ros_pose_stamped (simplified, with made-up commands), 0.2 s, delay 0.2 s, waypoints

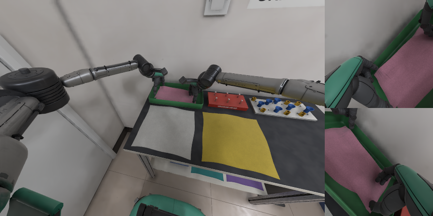R 668 -14 23, -1 0 -100, 96 26 -1, 46, tips 15 16 125, 23 77 125, 7 78 125, -10 40 66, -22 39 60. L 694 189 42, 0 0 -100, -97 26 0, 64, tips 15 8 124, 15 -98 126, 6 -44 74, -10 -40 66, -21 -39 60. Base. Head 14 35. Camera 174 22 444, 65 20 -73, 24 -97 -5
right_pose: {position: {x: 0.6679, y: -0.0143, z: 0.0230}, orientation: {x: -0.607, y: -0.795, z: 0.004, w: 0.004}}
right_gripper: {position: 0.0462}
right_thumb: {thumb_x: 0.0150, thumb_y: 0.0163, thumb_z: 0.1245}
right_index: {index_x: 0.0234, index_y: 0.0772, index_z: 0.1254}
right_middle: {middle_x: 0.0065, middle_y: 0.0779, middle_z: 0.1254}
right_ring: {ring_x: -0.0097, ring_y: 0.0402, ring_z: 0.0661}
right_little: {little_x: -0.0216, little_y: 0.0395, little_z: 0.0599}
left_pose: {position: {x: 0.6937, y: 0.1890, z: 0.0425}, orientation: {x: 0.609, y: -0.793, z: -0.001, w: 0.001}}
left_gripper: {position: 0.0643}
left_thumb: {thumb_x: 0.0148, thumb_y: 0.0084, thumb_z: 0.1238}
left_index: {index_x: 0.0151, index_y: -0.0984, index_z: 0.1260}
left_middle: {middle_x: 0.0063, middle_y: -0.0436, middle_z: 0.0745}
left_ring: {ring_x: -0.0099, ring_y: -0.0404, ring_z: 0.0661}
left_little: {little_x: -0.0210, little_y: -0.0392, little_z: 0.0596}
base: {forward: 0.0000, left: 0.0000, turn_left: 0.000}
head: {pan: 0.248, tilt: 0.619}

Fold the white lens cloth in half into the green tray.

right_pose: {position: {x: 0.6669, y: -0.0145, z: 0.0522}, orientation: {x: -0.603, y: -0.797, z: 0.003, w: 0.004}}
right_gripper: {position: 0.0458}
right_thumb: {thumb_x: 0.0146, thumb_y: 0.0158, thumb_z: 0.1246}
right_index: {index_x: 0.0239, index_y: 0.0772, index_z: 0.1251}
right_middle: {middle_x: 0.0070, middle_y: 0.0775, middle_z: 0.1260}
right_ring: {ring_x: -0.0098, ring_y: 0.0415, ring_z: 0.0648}
right_little: {little_x: -0.0210, little_y: 0.0393, little_z: 0.0590}
left_pose: {position: {x: 0.6881, y: 0.1911, z: 0.0714}, orientation: {x: 0.609, y: -0.793, z: -0.001, w: 0.001}}
left_gripper: {position: 0.0363}
left_thumb: {thumb_x: 0.0148, thumb_y: -0.0135, thumb_z: 0.1243}
left_index: {index_x: 0.0147, index_y: -0.0817, index_z: 0.1253}
left_middle: {middle_x: 0.0060, middle_y: -0.0431, middle_z: 0.0753}
left_little: {little_x: -0.0215, little_y: -0.0393, little_z: 0.0591}
base: {forward: 0.0001, left: 0.0000, turn_left: 0.000}
head: {pan: 0.249, tilt: 0.616}
